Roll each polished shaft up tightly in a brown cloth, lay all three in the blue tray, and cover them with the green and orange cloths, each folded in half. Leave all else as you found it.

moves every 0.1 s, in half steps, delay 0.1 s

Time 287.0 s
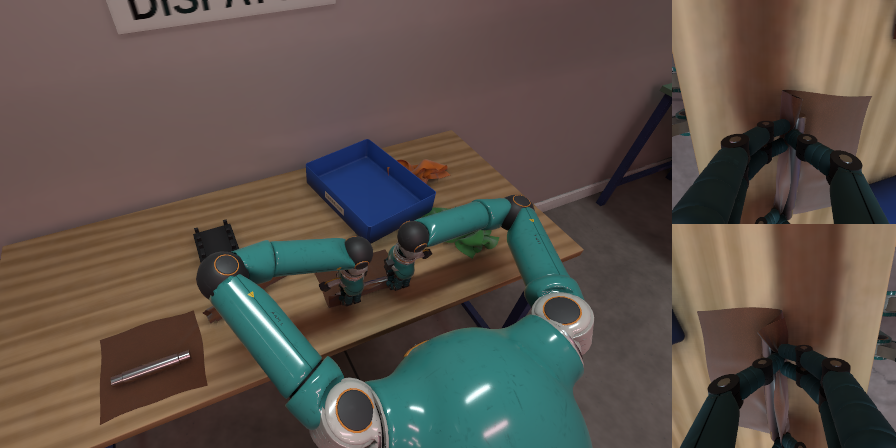C547 R543734419492598518538520410000t500491645i512502645m488503647e617684435 L511734406492598518462480590000t500510645i512499647m488498646e451656363

R500500500502500501500i500497499 L499498502i500506497
R499498504t500498500i500506501m500504500 L497496503503500500500t500502499i500496499m500494500
R499496507503500500500t500482501i500523502m500522501 L498496506504500501500t500517501i500477501m500477502
R496496507503500500500t500471501i500530502m500532501 L496498507t500528501i500472501m500466501e503494500
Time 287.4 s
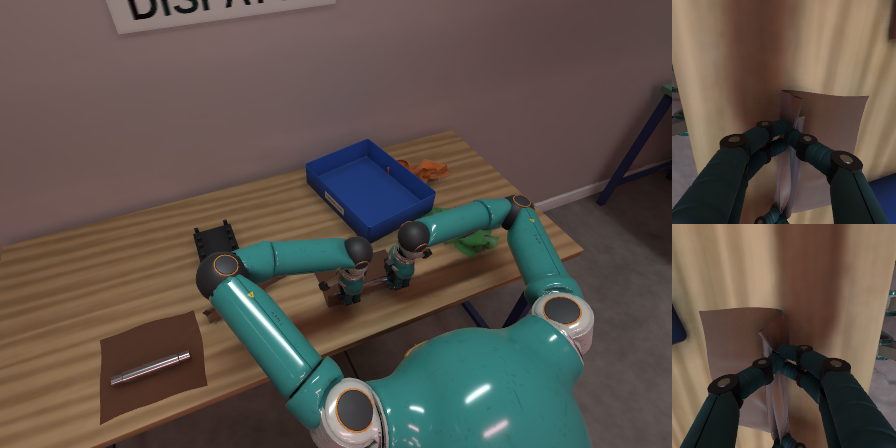C547 R543733420492598519538521410000t500491645i512504646m488504646e617684435 L511734406492598520462479590000t500511645i512497646m488496646e451656362

R496496507504500501500t500473500i500528500m500527500 L495498509502500501500t500526501i500469501e503494500
R495498509i500519499m500520499 L498496509504500501500i500479499m500481499e504496501
R496498510502500501500m500510499 L498496509m500492499e503496500
R496496510503500503500 L496496510
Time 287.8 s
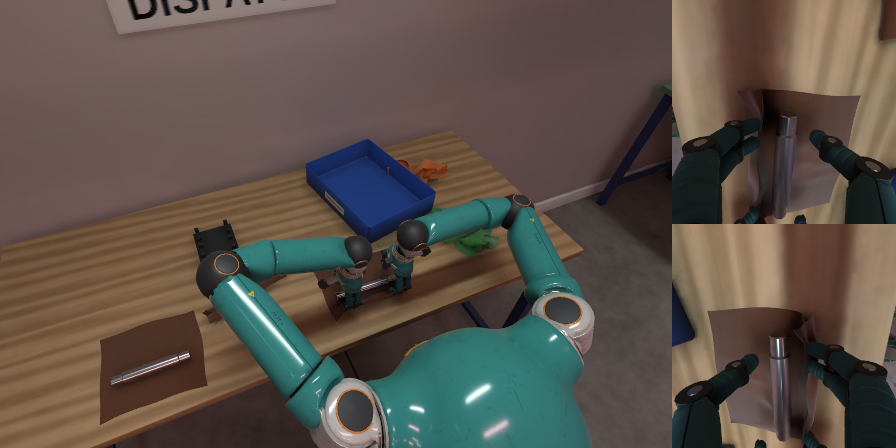C547 R542733422491597521538523410055t500462645i512534647m488534647e617684435 L510733408491597522463476590056t500538646i512465647m488464647e452655362

R496496507 L495498509502500501500
R495496509504500501500i500501500 L498496509504500501500
R495496509504500501500 L498496509504500501500
R496498510504500501500 L496496510504500501500
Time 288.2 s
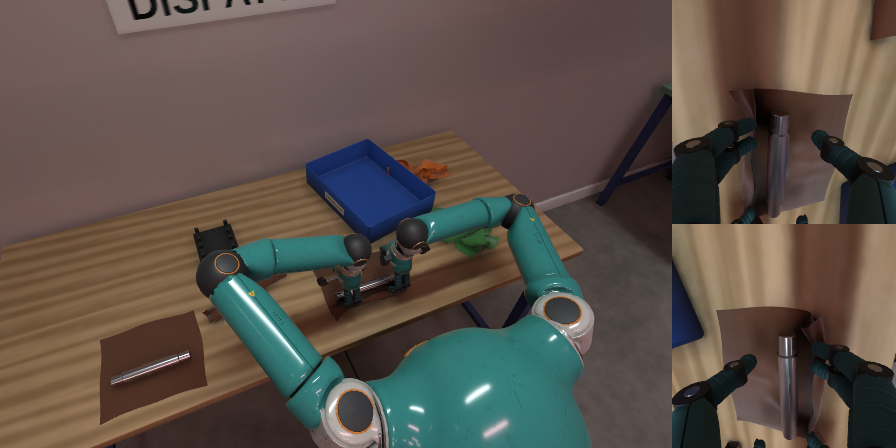C547 R541732424490597524537526411059t500461645i512537646m488538647e617683435 L509732410490597524463474589060t500539646i512462646m488462646e452654362

R496498510 L495498509503500503500
R496496510503500503500 L495498509503500503500
R495496509503500503500 L496496510504500501500
R495496509 L496496510
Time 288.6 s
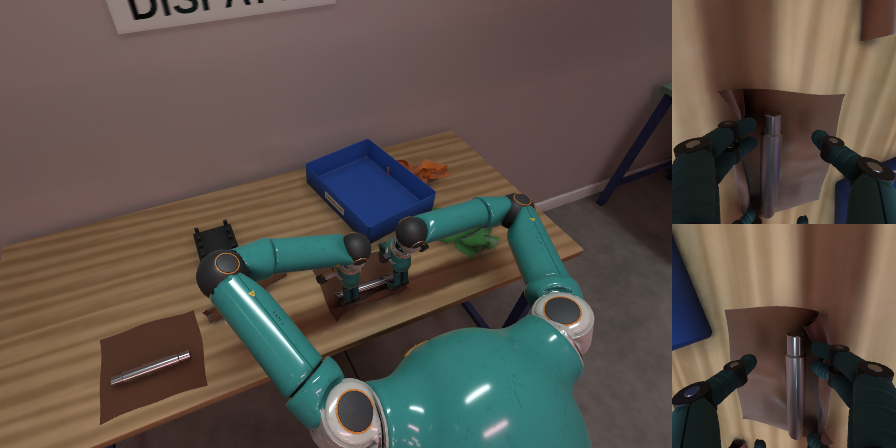C547 R541731426489596527537529412060t500461645i512538646m488538647e617683435 L508732413489596526463471589060t500539646i512462646m488462646e452654362

R496498510503500500500 L496496510
R496498510 L496498510
R498498509 L496498510
R495496509 L495498509502500501500
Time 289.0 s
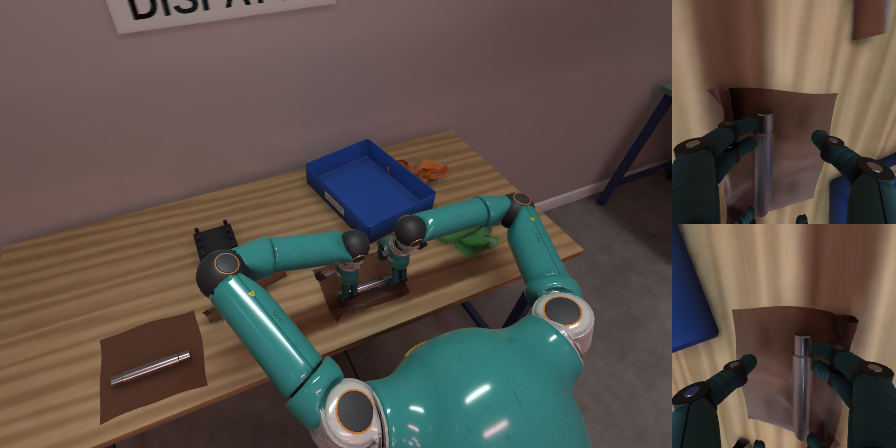C547 R540730428489595528537530412060t500461645i512538646m488538647e617683435 L508731415489596527463471588060t500539646i512462646m488462646e452654362

R495496509 L495498509
R495498509 L496498510
R498498509 L498498509
R498498509 L496498507
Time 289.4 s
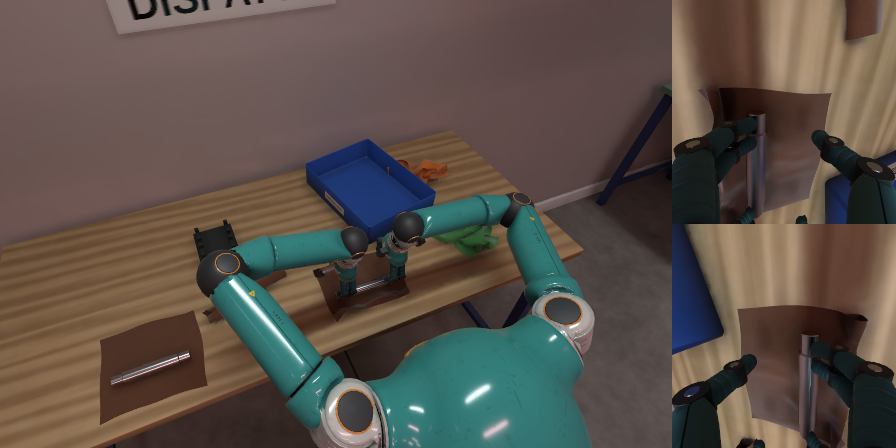C547 R539730430489595528537530412060t500461645i512538646m488538647e617682435 L507731417488595528463470588060t500539646i512462646m488462646e452654363

R496498510 L496498507
R495498509 L498498509
L498498506
hold
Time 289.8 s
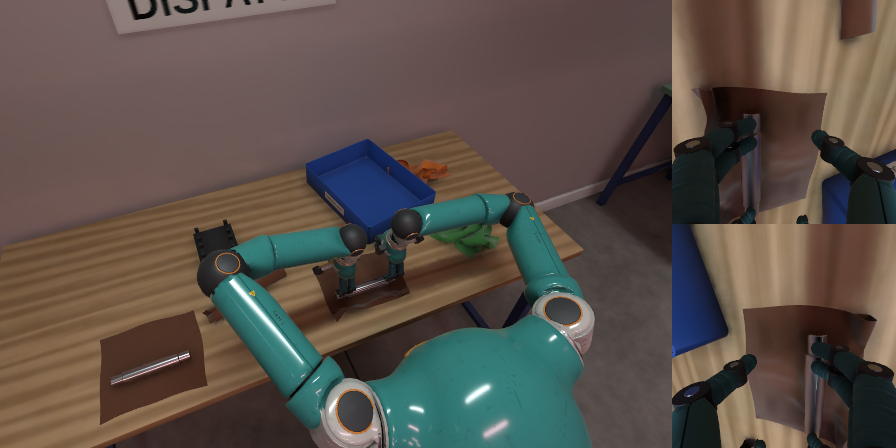C547 R538729432489595528537530412060t500461645i512538646m488538647e616682435 L506730418488595528463470588060t500539646i512462646m488462646e452654363

L500500500
hold
Rt500504500i500496500m500496500 Lt500496500i500504500m500504500
R503498497497500500500t500512500i500488500m500488500 L501498496496500499500t500488500i500512500m500512500
R505496491494500498500m500488500 L504494490494500498500t500488500i500512500m500512500
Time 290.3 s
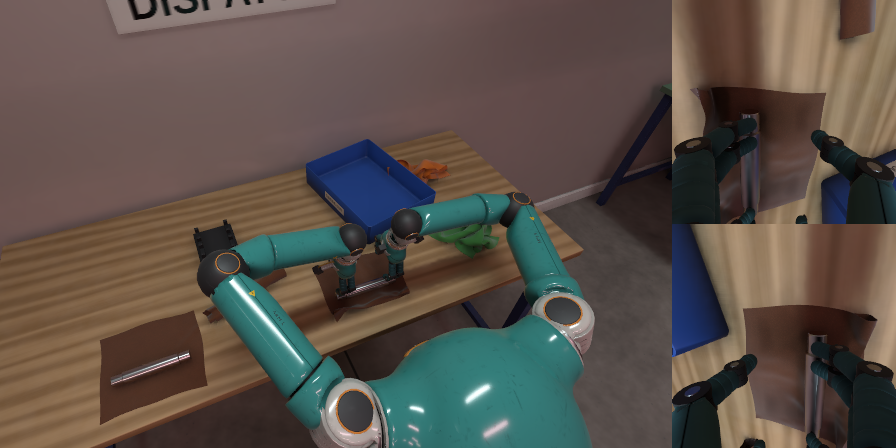C547 R538729432489595527537530412056t500463645i512536646m488536647e616682435 L506730418488596527463470588057t500538646i512464646m488464646e452654363

R506492487493500496500t500501500i500499500m500499500 L508492485493500496500t500495499i500503500m500503500
R507492483491500498500t500504499i500497499m500496499 L507492483493500496500t500495498i500504499m500504499
R509492478490500496500t500503500i500497500m500496500 L507492480490500496500t500496500i500503500m500503500
R510494477488500495500t500503500i500497500m500497500 L510494477488500495500t500497500i500502500m500502500
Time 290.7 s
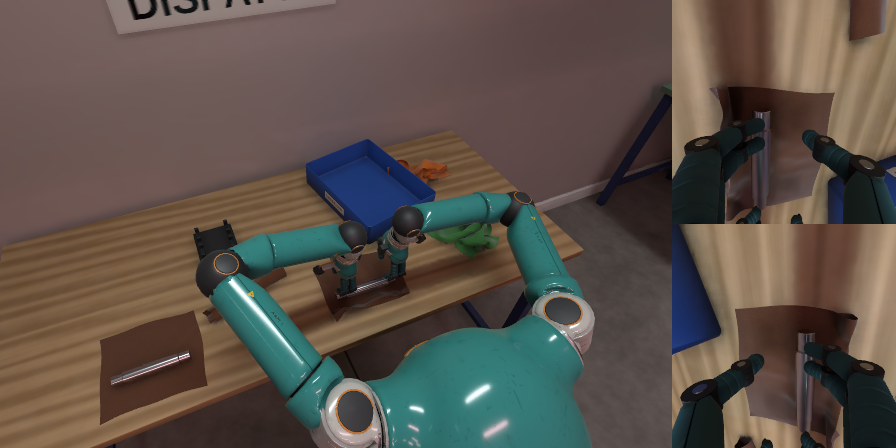C547 R540728428491597521538523410039t500472645i512528646m488528646e617681435 L508728414491597521463478590037t500527645i512473646m488473646e452654362

R510496474487500494500t500505499i500496499m500496499 L511496475487500494500t500495499i500504499m500504499
R511500472487500494500t500502500i500498500m500498500 L511500472487500494500t500499500i500502500m500502500
R511502472488500495500i500499500 L511502472488500495500t500498500
R511504472488500495500t500504500i500497500m500496500e500496500 L511502472488500495500t500501501i500501501
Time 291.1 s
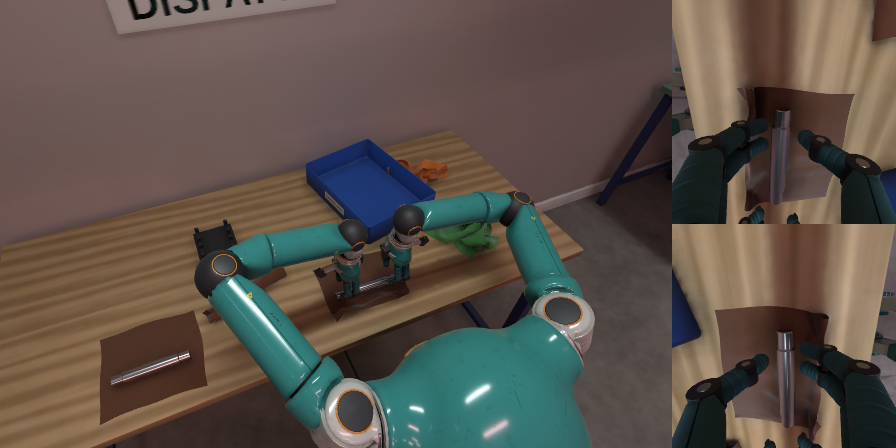C547 R542727422495599512538513409033t500475645i512525646m488524646e616682435 L510728408495599512462487592031t500524645i512475646m488476646e451654362

R513504474488500495500t500500501i500500501m500499500 L511504472488500495500t500498500i500501500m500501500e503496500
R513504474490500496500t500503499i500497499m500497499 L511506472490500496500t500501500
R511506475491500495500t500498500i500500501m500501500 L511506475490500496500t500501500
R509508478491500495500 L510508480491500498500
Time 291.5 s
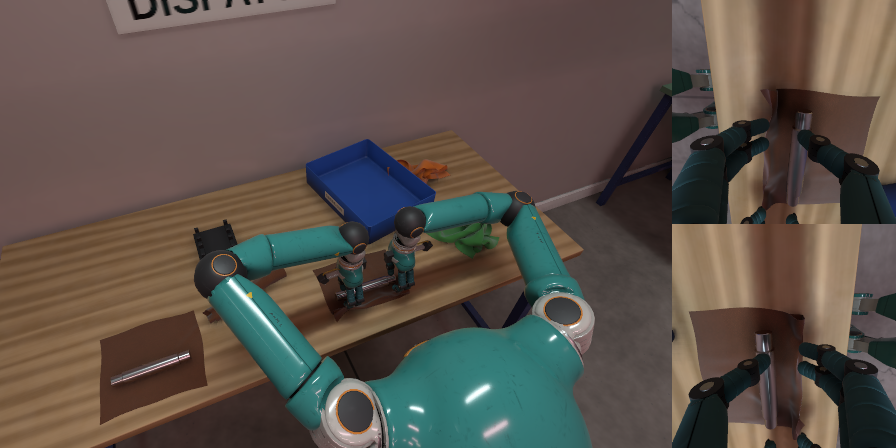C547 R545728416498600504539505408028t500477645i512523646m488522646e616681435 L513729402498600504461496592031t500524645i512476646m488476646e451654361

R506508484493500496500t500498501 L506508484494500498500
R505506488496500499500 L506506487494500498500
R504504493497500500500 L504502493
hold
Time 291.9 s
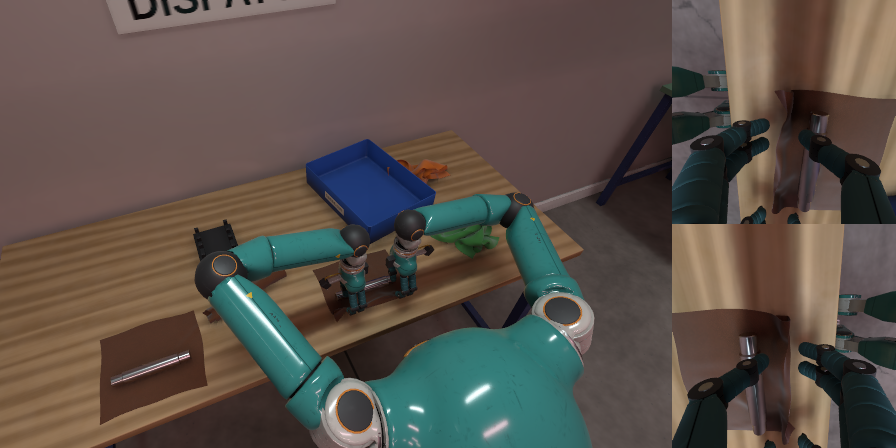C547 R546730413500600500539500408032t500475646i512524647m488523646e617683435 L514730399500600500462500592031t500525645i512476646m488476646e451654362

hold
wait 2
R503502500 L497504500
R506504502 L497508500502500501500
R510510504503500500500 L496512502503500500500
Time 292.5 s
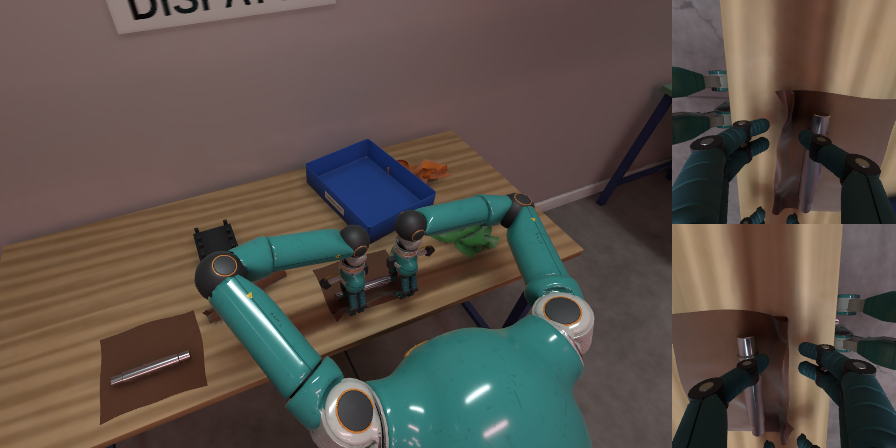C547 R547730413500600500539500408032t500475646i512524647m488523646e617683435 L514731399499600500461499592031t500525645i512476646m488476646e451655362

R513514503504500501500 L494516500504500501500
R513520503506500502500 L494520500506500502500
R513522503 L494522500506500502500
R509522502504500501500 L497524500504500501500
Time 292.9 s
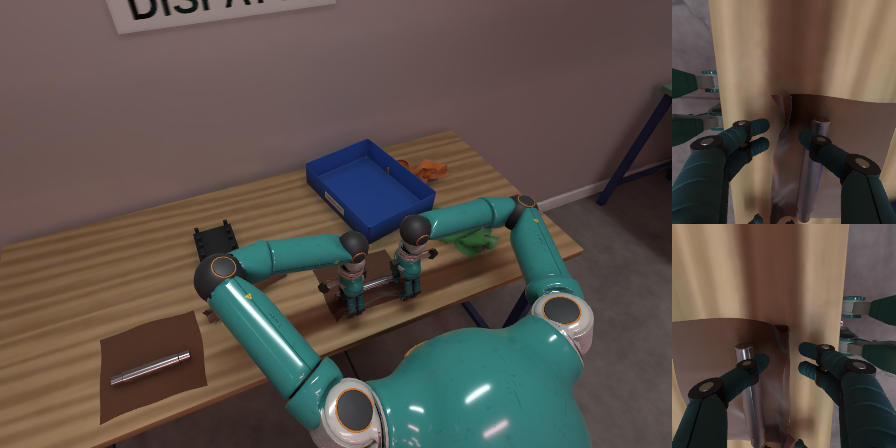C547 R549734414499600503539504408032t500475646i512524647m488523646e620684435 L513734400498600504462496592031t500525645i512476646m488476646e450656362

R504522501504500501500 L497524500
R503522500 L500522500502500501500
R503520500502500501500 L500520500
R500514500 L500514500
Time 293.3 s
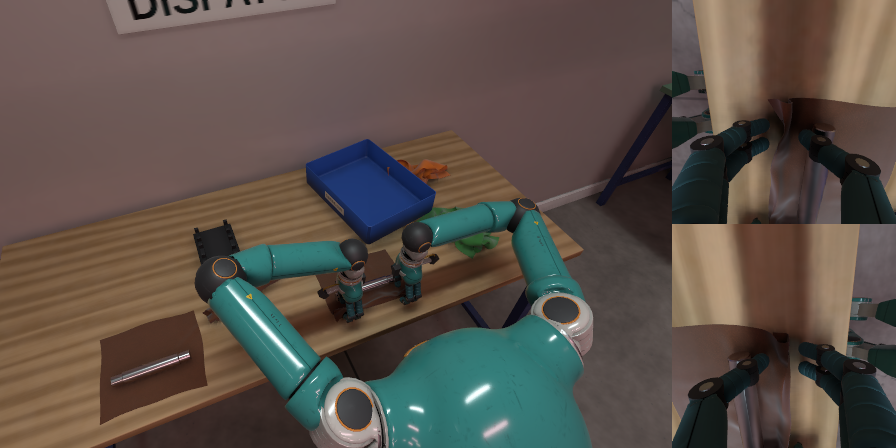C547 R550739414498600506539506408032t500475646i512524647m488523646e622687435 L512740400498600505461494592031t500524645i512476646m488476646e450659363

R500510500 L500508500
L500504500
hold
Lt500501501
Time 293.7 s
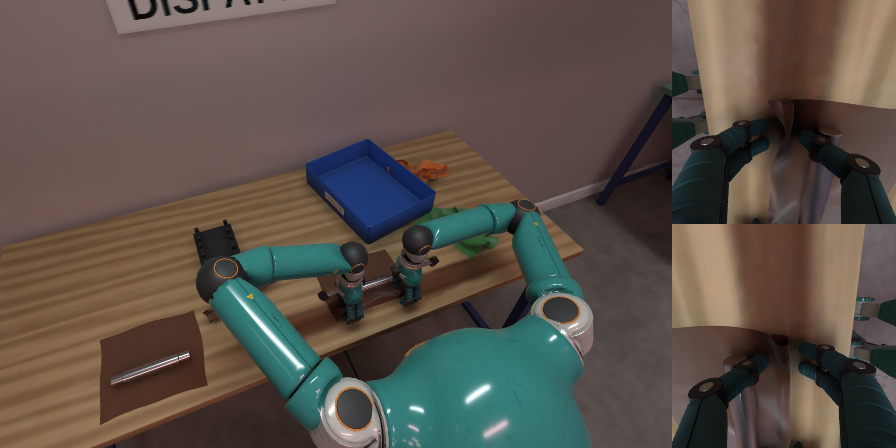C547 R550740414498600506539506408031t500475646i512523647m488523646e622688435 L512741400498600505461494592031t500524645i512476646m488476646e450660363

Ri500501500
hold
Lt500501500
hold
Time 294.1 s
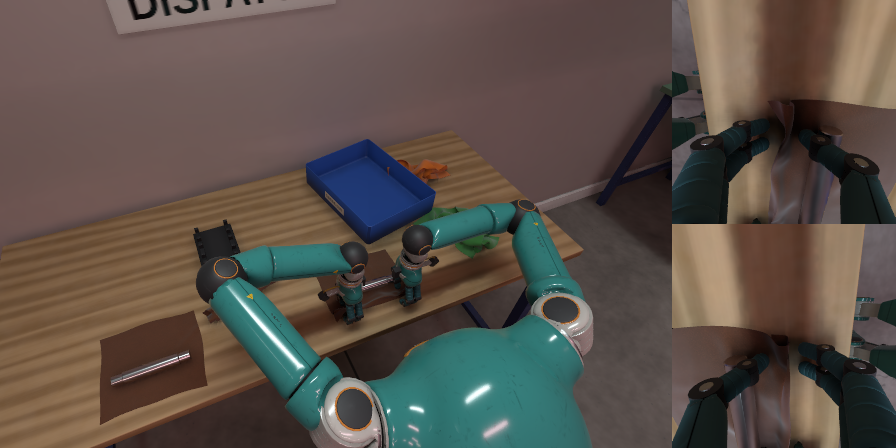C547 R550740414498600506539506408031t500475646i512524647m488523646e622688435 L512741400498600505461494592031t500525646i512476646m488476646e450660363

Ri500501500
Lt500501500
hold
hold
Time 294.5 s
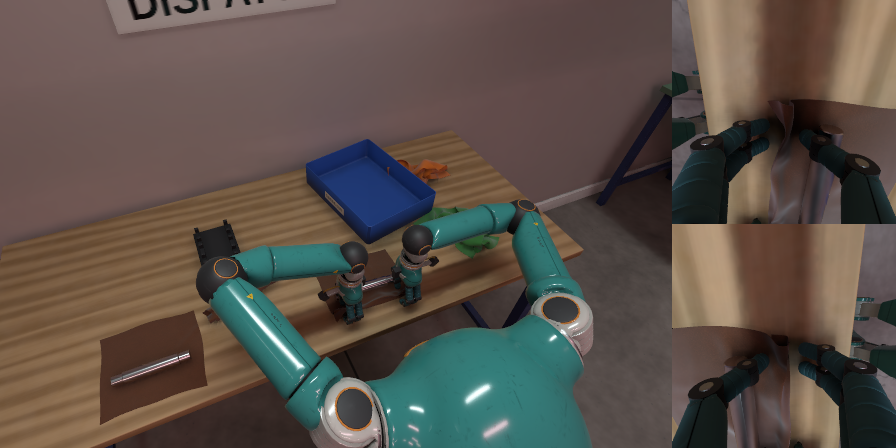C547 R550740414498600506539506408031t500475646i512524646m488523646e622688435 L512741400498600505461494592032t500525646i512476646m488476646e450660363

hold
Rt500504500i500497500m500497500 Lt500497500i500502500m500502500
Rt500505500i500496500m500496500 Lt500495500i500504500m500504500
R500500500498500499500t500505500i500495500m500496500 Lt500495500
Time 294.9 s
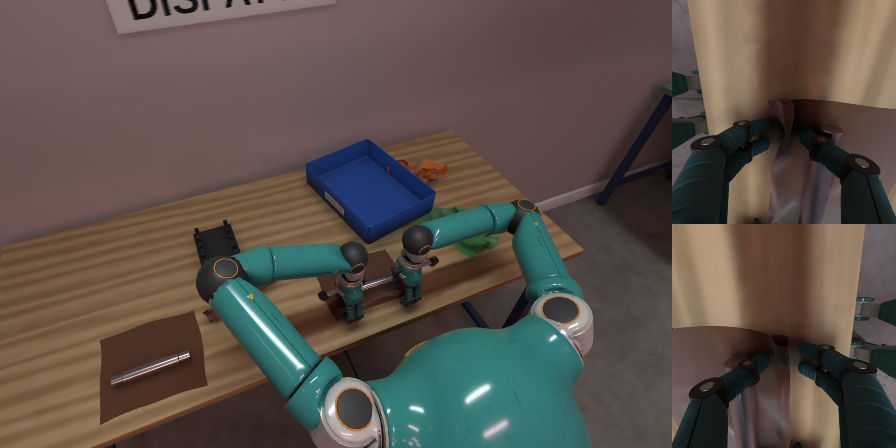C547 R550740414498600506539506408027t500478646i512522646m488521646e622688435 L512741400498600505461494592028t500523646i512478646m488478646e450660363

Rt500505500i500495500m500496500 Lt500495500i500504501m500504501
Rt500505500i500495500m500496500 L499500502498500499500t500495500i500504501m500504501
Rt500505500i500495500m500496500 Lt500495500i500504500m500505500
R500500500499500502500t500505500i500495500m500496500 Lt500495500i500506500m500506500
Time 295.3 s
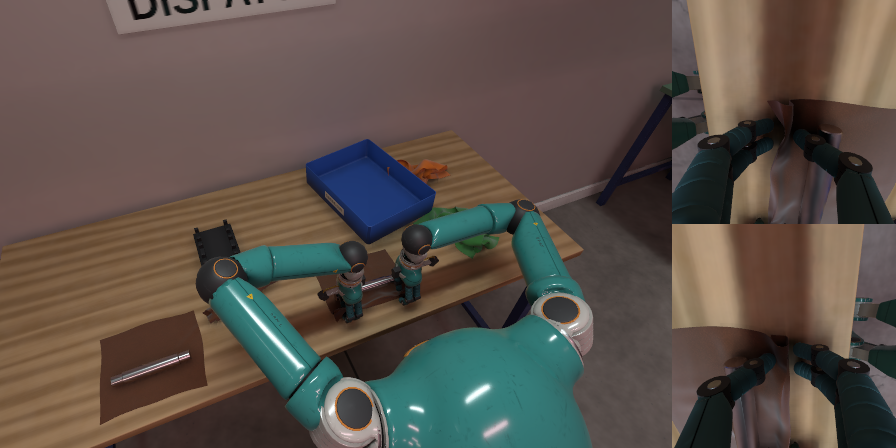C547 R550740414498600505539505408016t500484646i512516646m488517646e622688435 L512741400498600505462495592018t500517646i512482647m488482647e450660363

Rt500505500i500495500m500496500 Lt500495500i500506500m500506500
Rt500505500i500495500m500496500 Lt500495500i500505500m500505500
R500500500498500499500t500505500i500495500m500496500 Lt500495500i500506500m500506500
Rt500505500i500495500m500496500 L500500500497500500500t500495500i500506500m500506500
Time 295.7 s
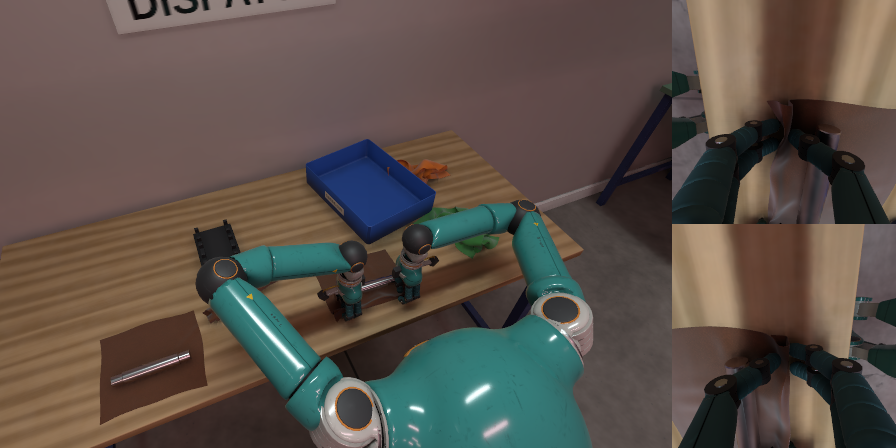C547 R550740414498600504539505408005t500490646i512511647m488513646e622688435 L512741400498600505461495592006t500511646i512488647m488489647e450660363

Rt500505500i500495500m500496500 Lt500495500i500506500m500506500
Rt500505500i500495500m500495500 Lt500495500i500506500m500506500
Rt500505500i500495500m500495500 Lt500495500i500506500m500506500
Rt500505500i500495500m500495500 Lt500494499i500507499m500506499
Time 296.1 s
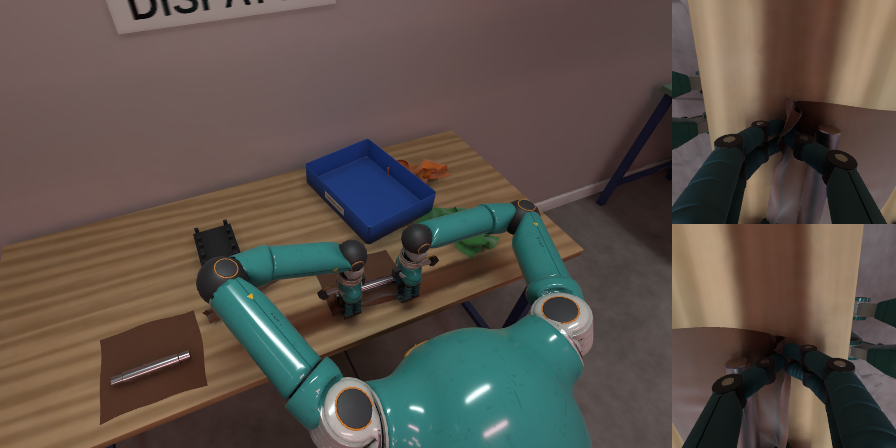C547 R550740414498600504539504408000t500494646i512507647m488508647e622688435 L512741400498600504461496592000t500507646i512494648m488495648e450660363

R500502500498500499500t500505499i500493499m500495500 L500500500498500499500t500497499i500504499m500503499
Rt500502499m500494500 Lt500492497i500507497m500507497
Ri500496498m500493499 L499502502t500489495i500509496m500509496
Rt500507497i500494497m500496498
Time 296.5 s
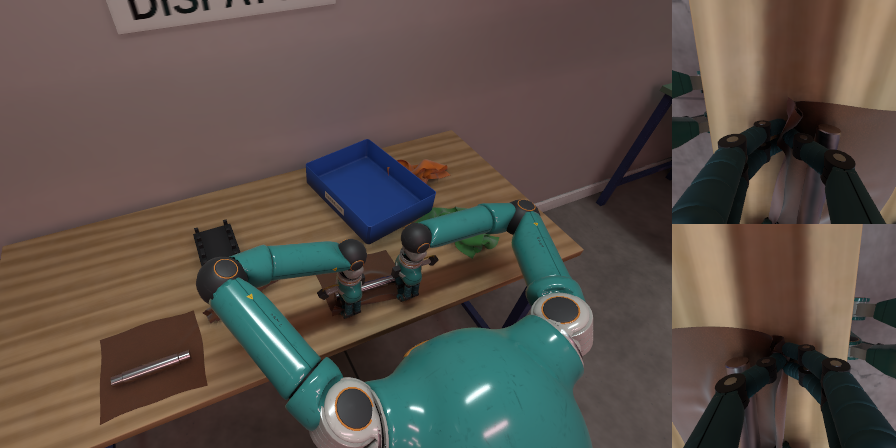C547 R550740414499600503539504408000t500493647i512506648m488505648e622688435 L512741400499600503461497592000t500507647i512495648m488495648e450660363

Rt500511495i500492496m500495496 Li500509496
Rt500513495i500490496m500494496
Ri500490496
R500502500t500512495
R500500500 L500498500
R499498502 L499496502
R498494506 L499492504
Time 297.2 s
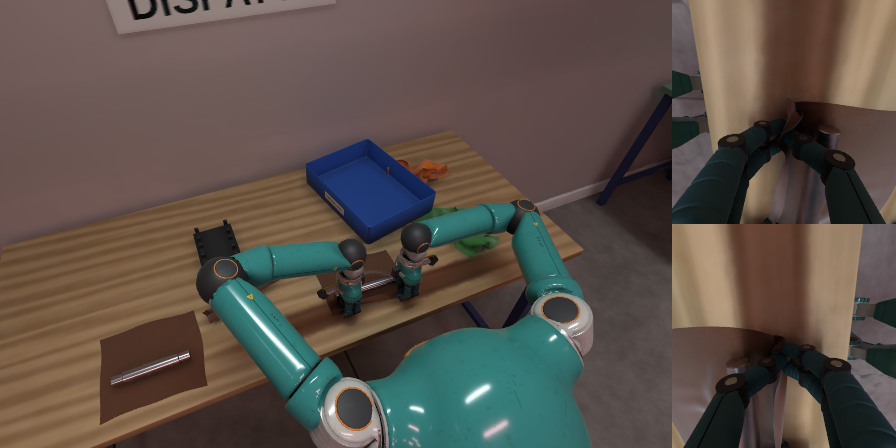C547 R550740414499600503539504408000t500495647i512506648m488505647e622688435 L512741400499600503461497592000t500507647i512495648m488495648e450660363

R496490507 L499490504
R498488509502500501500 L499488504502500501500
R498488509 L498486506
R496488510 L498486506503500500500
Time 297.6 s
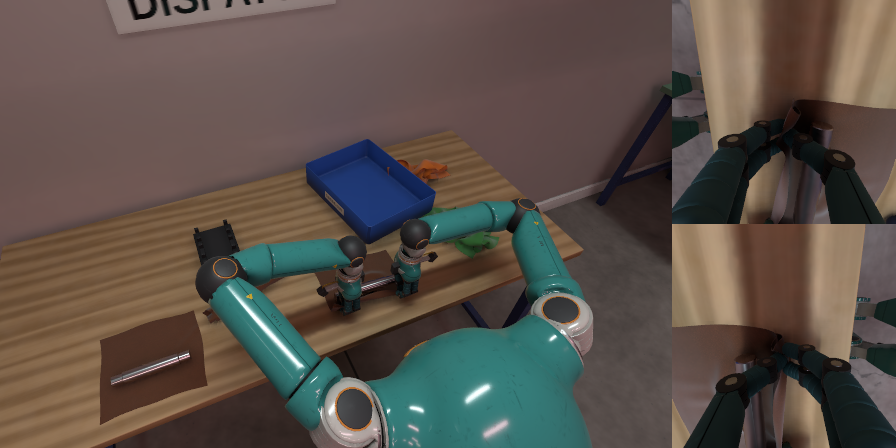C547 R550737416498600504539504408000t500495647i512506648m488506647e622687435 L512738401498600504462496592000t500507647i512495648m488495648e450659363

R495488509 L499488504
R496492505502500501500 L497492503
R497494503 L499494502
hold
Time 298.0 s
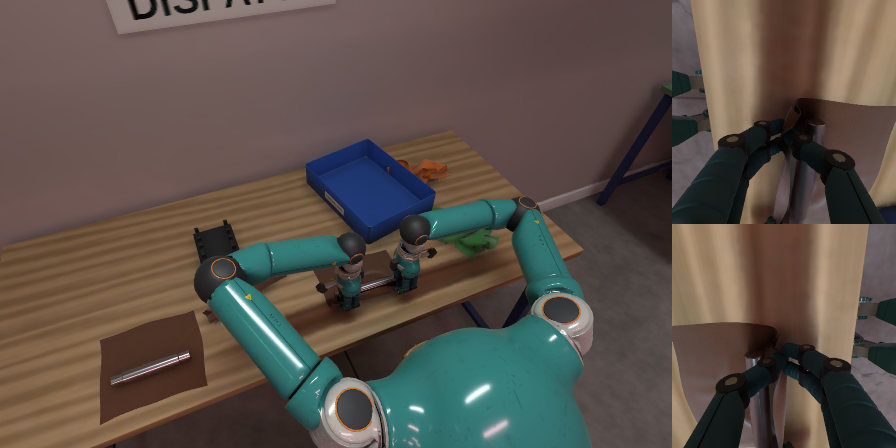C547 R549736417498600504539505408000t500495647i512506648m488506647e621686435 L511736402498600504461495592000t500507647i512495648m488495648e450658362

hold
L499500502
hold
L500500500
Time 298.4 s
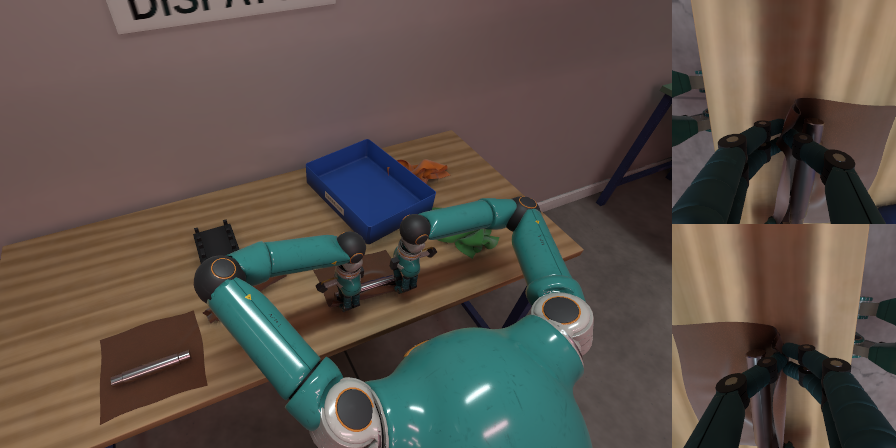C547 R549735417498600505539505408000t500495647i512506648m488506647e621685435 L511736402498600504461495592000t500507647i512495648m488495648e450658362

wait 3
R500498503 L499498502
R498496506 L498496506502500501500
R496492507503500500500 L496496507
R496492507 L498496509502500501500
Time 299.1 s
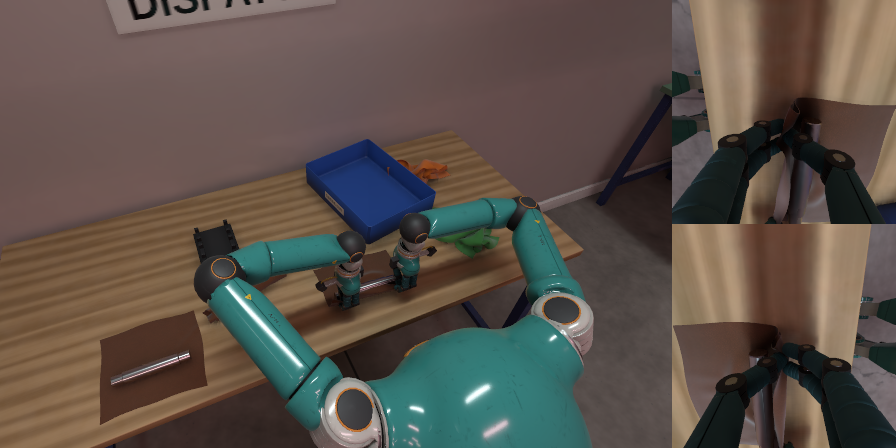C547 R548734418498600505539506408000t500495647i512506648m488506647e621685435 L511735403498600505462494592000t500507647i512495648m488495648e450658362

R496492510 L498494509
R497492513502500501500 L496494510503500500500e501490498
R495492514 L495494512
R492494515504500501500 L494494513503500503500
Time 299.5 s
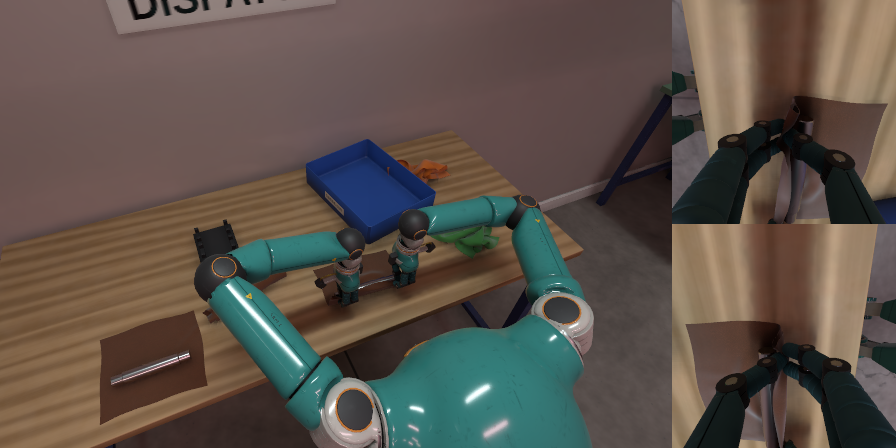C547 R547732421497600506539507408000t500495647i512506648m488506647e621684435 L510734405498600507462493592000t500507647i512495648m488495648e450656362

R492496515504500501500 L494496513503500503500
R494498516504500501500 L494496513504500501500
R493498517504500501500 L494496513504500501500
R493498517504500501500 L494496513504500501500
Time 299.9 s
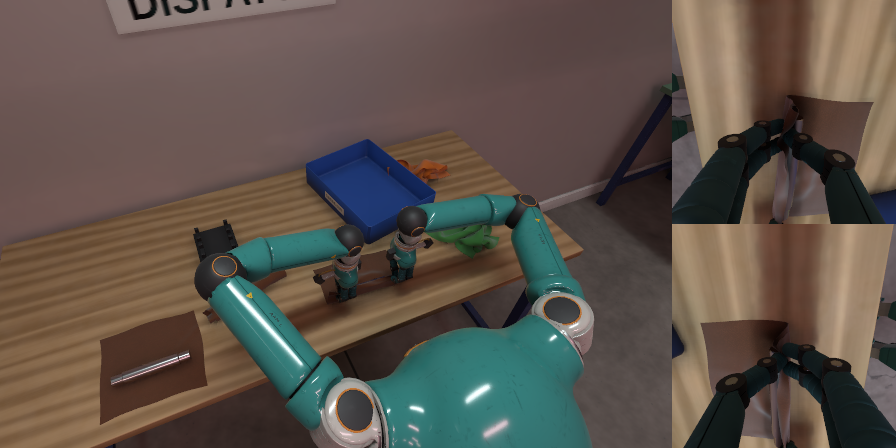C547 R546732425496599509539510408000t500495647i512506648m488506647e620683435 L509733408496599509462490592000t500507647i512495648m488495648e451656362

R493498517505500504500 L492496515504500501500
R493500517505500504500 L494498516506500502500
R493500517504500501500 L494500516
R493502517504500501500 L495500514503500503500
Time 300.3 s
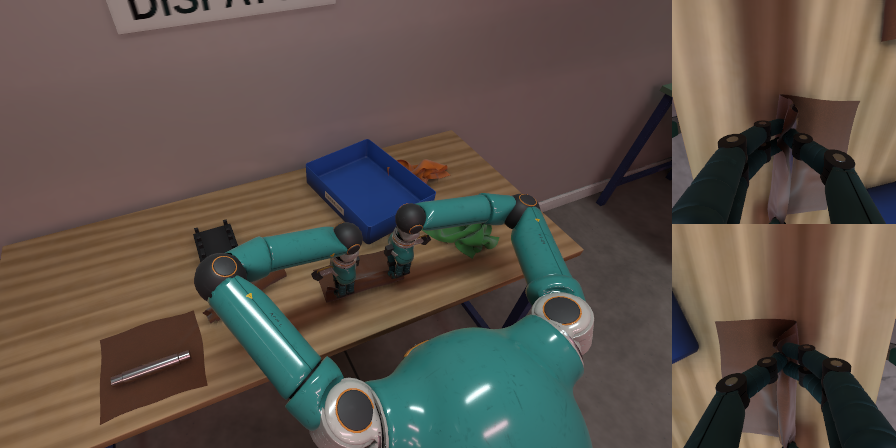C547 R544732428495599512538514409000t500495647i512506648m488506647e620683435 L507733412495599513462486591000t500507647i512495648m488495648e451656362

R493502517504500501500 L494500513504500501500
R494504516504500501500 L494500513506500502500
R494506513504500501500 L494502513
R495506512503500503500 L495502512503500503500
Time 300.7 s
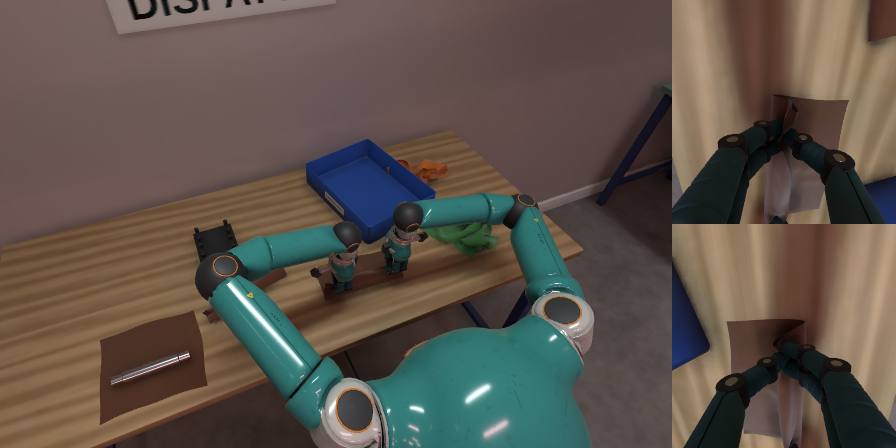C547 R543732432494599516538517409000t500495647i512506648m488506647e620684435 L506733415493599516462483591000t500507647i512495648m488495648e451656362

R495506512503500503500 L495502512504500501500
R496506510504500501500 L496502510
R495506509 L496502507502500501500
R496504507502500501500 L498502506502500501500
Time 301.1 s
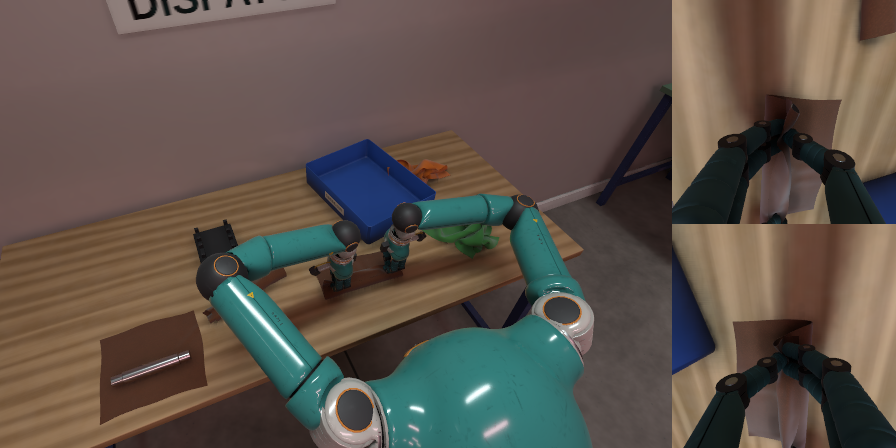C547 R542734434493598518538519410000t500495647i512506648m488506647e619684435 L505733417492598518462481591000t500507647i512495648m488495648e451657363

hold
hold
hold
R500502500502500501500t500507496i500494497m500496498 L499500502502500501500t500493496i500505497m500505497
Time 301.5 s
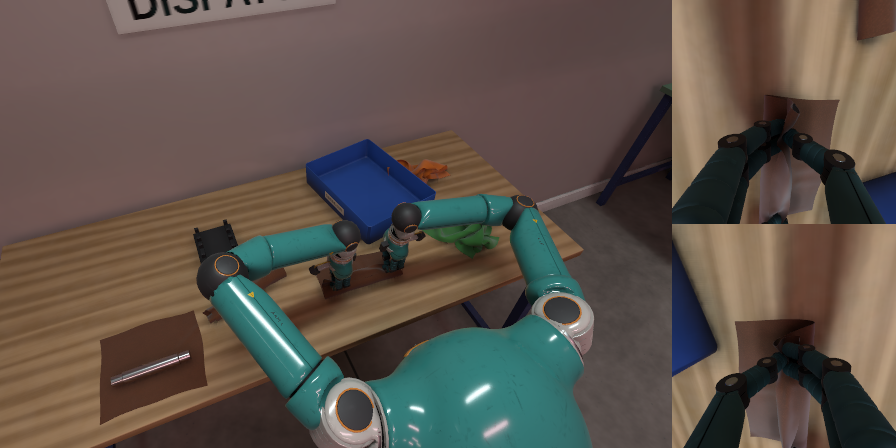C547 R542734435492598518538520410000t500495647i512506648m488506647e620684435 L505733417492598518462480590000t500507647i512495648m488495648e451657363

R500502500504500501500t500491499i500509499m500511500 L497502503t500509499i500490499m500490499
R499500502t500473499i500525499m500526500 L499502504504500501500t500526500i500475500m500475500
R498500506503500500500t500471499i500529499m500527500 L498500506t500530500i500469500m500470500
R498500506502500501500t500474499i500525499m500532500 L496498507503500500500t500524500i500475500m500472500
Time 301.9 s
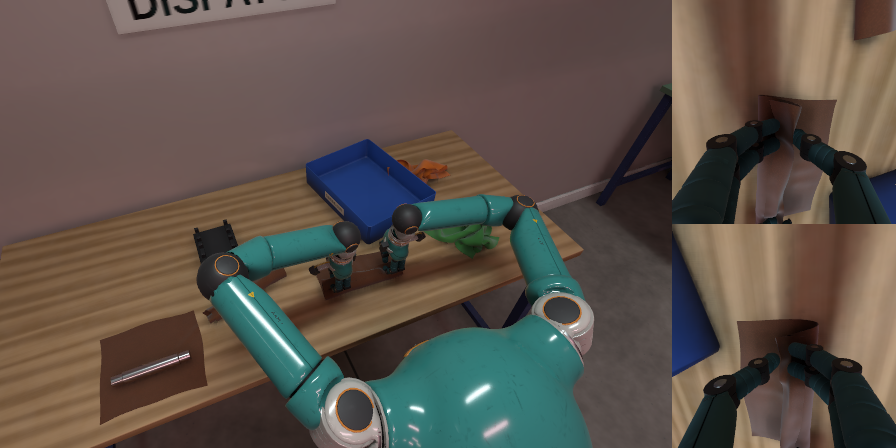C547 R541733436491597521538522410029t500475646i512524647m488519645e620684435 L504733418491598520462478590031t500527647i512476648m488480646e451657363

R498504506502500501500i500518499m500529500 L498500509502500501500t500512499i500486499m500476499
R498506506503500500500t500493500i500512499m500527500 L498502509503500503500m500481499
R498506506503500500500i500509499m500523500 L496502507m500489499
R499508504504500501500i500501500m500519500 L498498506504500501500m500500501
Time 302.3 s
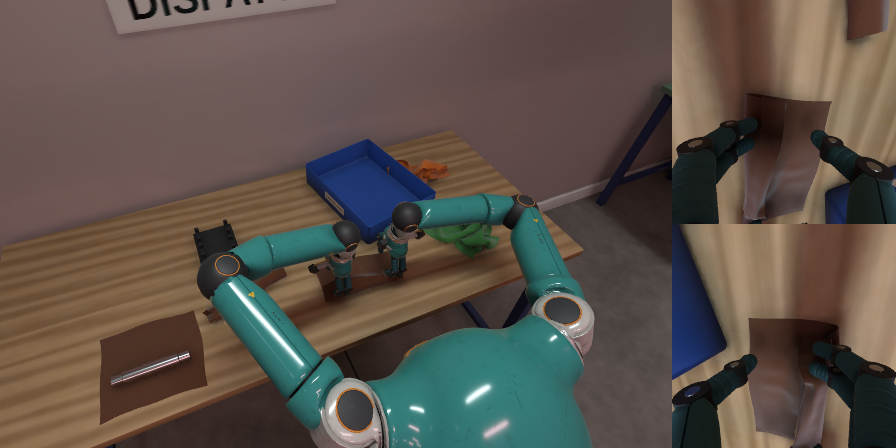C547 R541732437490597522537524410062t500461645i512542646m488539644e620684435 L504733420491597522463476590062t500539646i512463647m488456646e451657363

R499508504i500497500m500516501 L498496506m500505501
R499506504504500501500m500512502 L498496506m500506501
R499504504506500500500i500497501m500509503 L498496506502500501500
R499504504506500500500m500506503 L498496506503500503500
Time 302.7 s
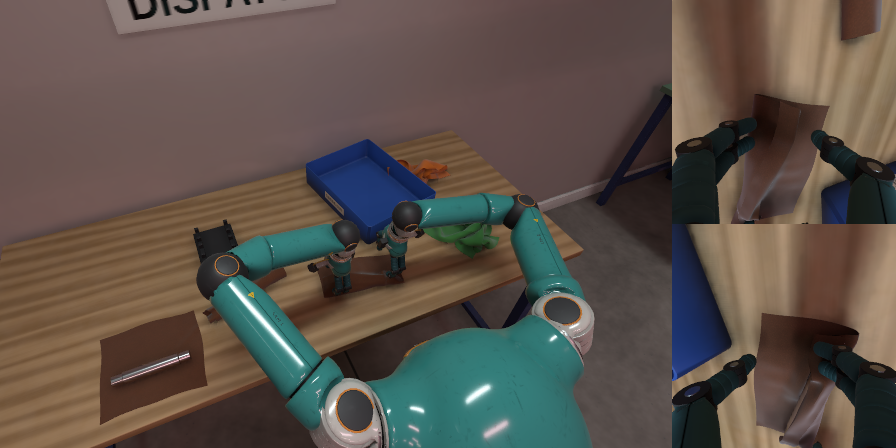C547 R540732438489597524537526411065t500461646i512539646m488546645e620683435 L503732421490597524463474589060t500539646i512462647m488461647e451657363

R499502504m500504502 L498494506504500501500
R499500504504500501500i500499500m500502502 L498494506504500501500
R499498504m500500501 L499494504
R499496504504500501500m500497501 L499494504502500501500
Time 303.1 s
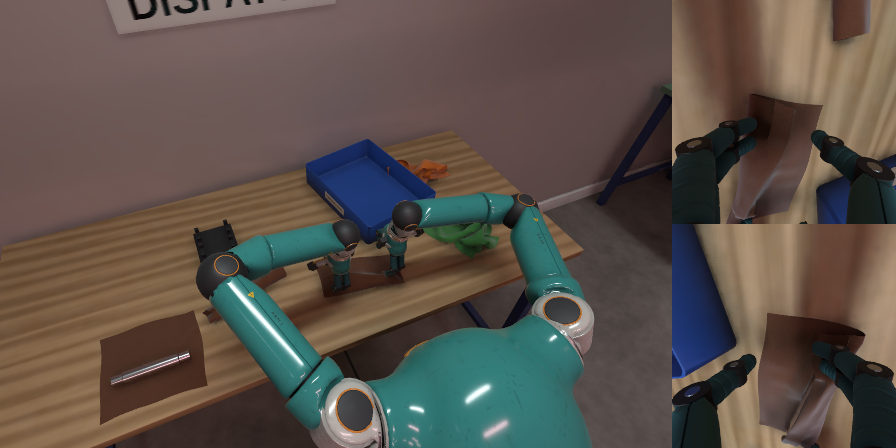C547 R540731439489596525537528411065t500461646i512538647m488548647e620683435 L503731422489596526463471588060t500539646i512462647m488461647e451656363

R499494504504500501500m500495500 L499494504504500501500
R500492503504500501500m500492499 L497494503
R500492500504500501500m500493499 L499494502502500501500
R501492498504500501500m500495499 L500494500502500501500
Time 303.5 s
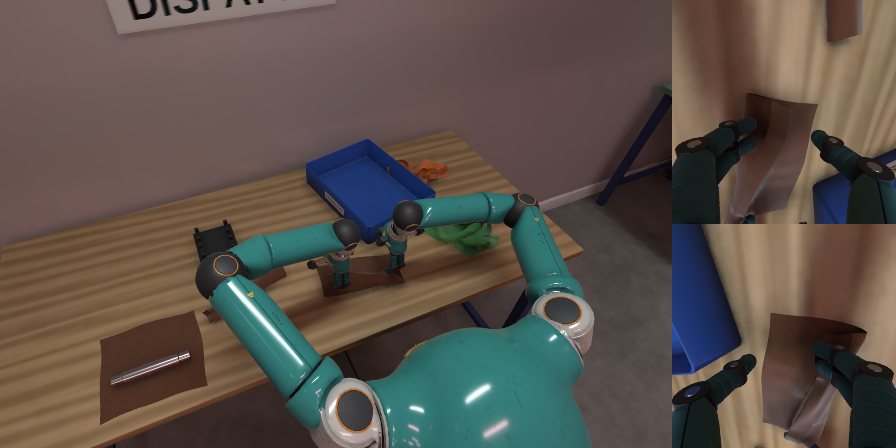C547 R540729439488595528537531412062t500461646i512538647m488541647e620682435 L502730423488595528463469588060t500539646i512462647m488461647e451655362

R501492498 L500494500504500501500
R501492496503500503500 L501492498
R502492494 L503492497502500501500
R504492493503500500500 L501494496503500503500
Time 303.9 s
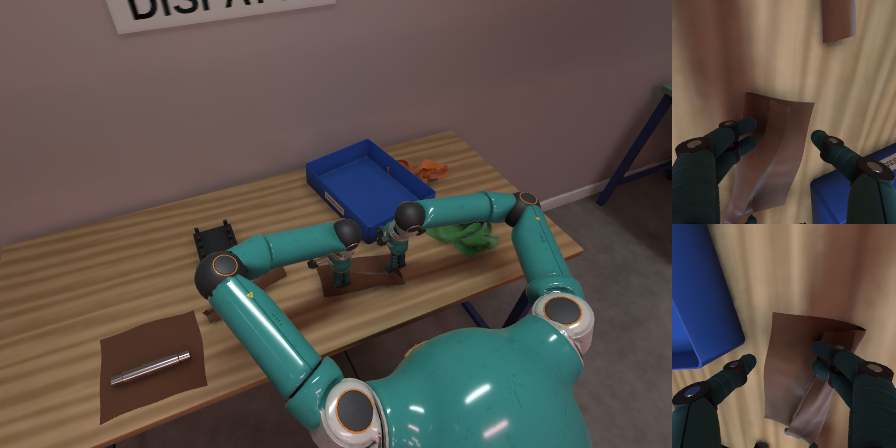C547 R540728439487594530536533413061t500461646i512538647m488539647e621682435 L503728422487594530464467587060t500539646i512462647m488461647e451654362

R502492491503500500500 L502496494
R501496493 Le503488497
L498498499
hold
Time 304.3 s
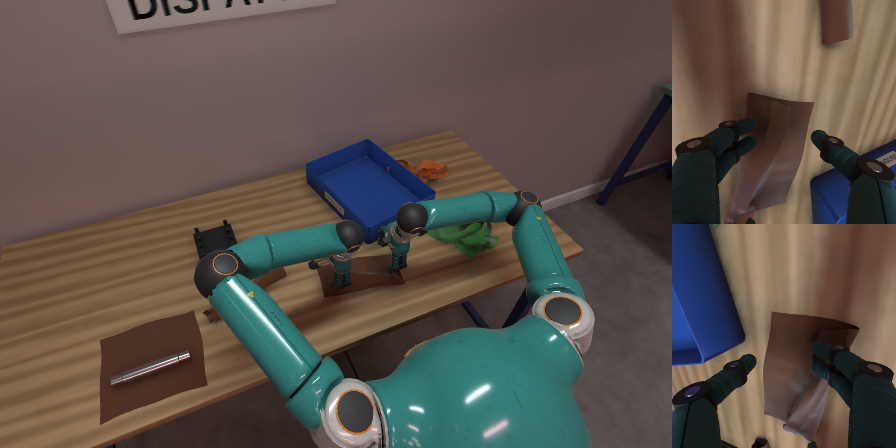C547 R540726437487594532536534413061t500461646i512538647m488539647e620681435 L503727422487594531464466587060t500539646i512462647m488461647e451653361

L500500500
hold
R497500495500498500500 L504500498498498499500
R494500489500496500500 L510500498495496496500
R492500485500494500500 L514502496491496495500
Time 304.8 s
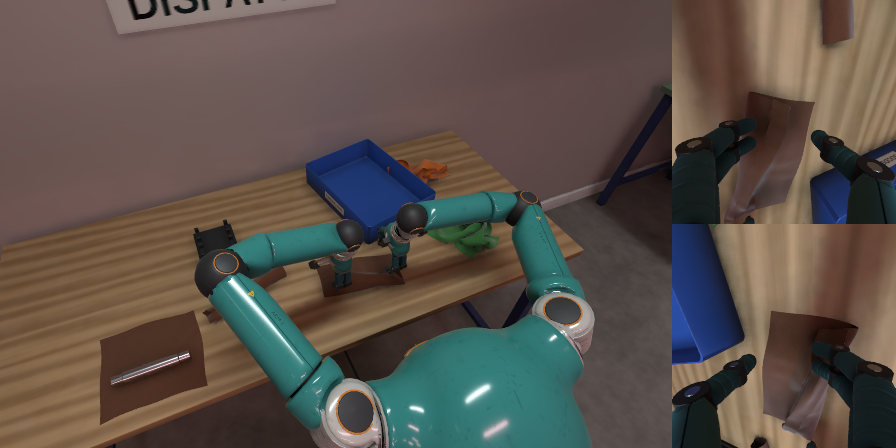C547 R540726436486594532537534414061t500461646i512538647m488539647e620681435 L504727421487595530462468587060t500539646i512462647m488461647e452653362

R490502484500492500500 L515502495488496495500
R489502482500490500500 L518504495488494495500
R487502481500490500500 L518506495487492494500
R489504482500488500500 L517508493485492492500
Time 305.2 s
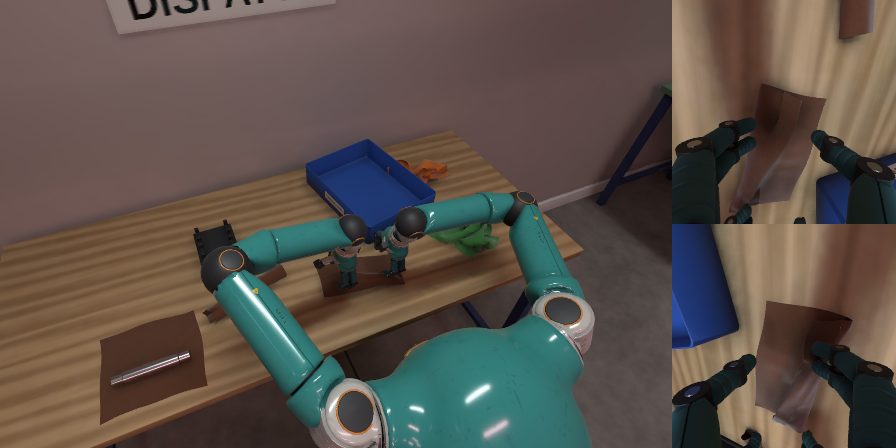C547 R537727432484594531543534417061t500461646i512538647m488539647e618681435 L508728420490597521457477587060t500539646i512462647m488461647e454654365

R493504486500488500500 L517510493485492492500
R498506490497492500500 L512510495485492492500
R500510494497496500500 L512512495484492491500
R501516498497498497500 L508516494485492492500
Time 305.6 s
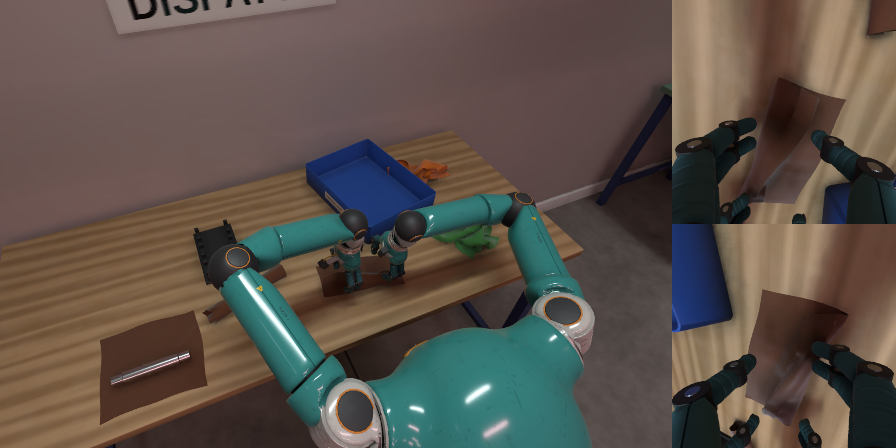C547 R536728430482594529548534419061t500461646i512538647m488539647e617682435 L511730418495599509451490587060t500539646i512462647m488461647e456656367

R501522498497498497500 L504518495487494491500
R501524498496500499500 L503522497488496492500
R500524497 L503528497488500492500
R501528498497500497500i500504501 L501528498490500494500
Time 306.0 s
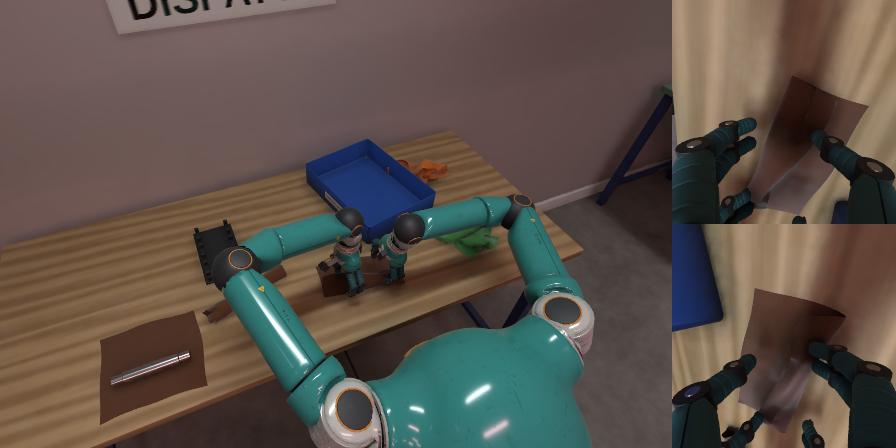C547 R537732430484595526549531419058t500461646i512532645m488539647e617684435 L512735417501600499448501586060t500539646i512462647m488461647e456660369

R500528500i500508502 L500522500493500496500
R499524502i500513504 L500514500
R497520503i500518505 L501506498498500499500
R496520505i500522506 L501502496
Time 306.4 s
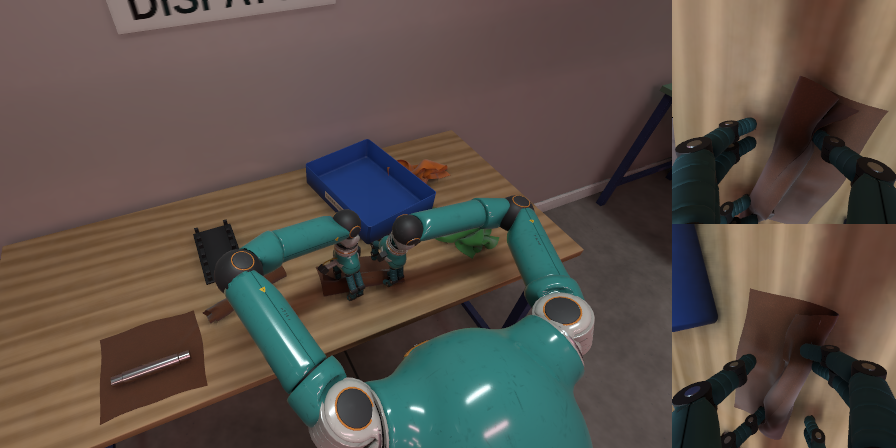C547 R537733430485596526550530419054t500461646i512525642m488539647e617685435 L512738417502600496448504585061t500540646i512462647m488461647e456663370

Ri500525506m500499500 L502500494
R495520503i500528506 L504500493
R495522506i500530505 L505500494
R495522506i500533504m500497500 L505500494t500498500
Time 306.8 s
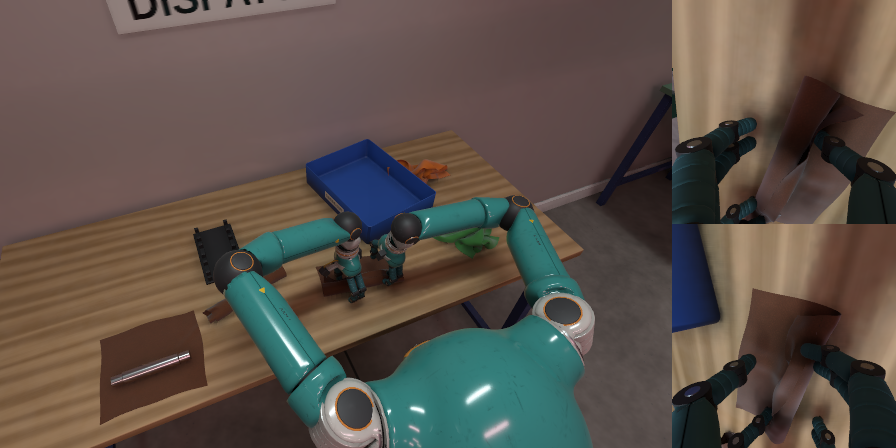C547 R536733431485596525550529419056t500461646i512526644m488541646e617685435 L513738415503600496448505585061t500540646i512462647m488461647e456663370

R495524506i500535504m500495501 L504500493
R495526506i500536503m500494500 L502500494t500498499
R495526506i500536502m500492500 L504500495
Ri500536501m500489500 L503500497t500497499
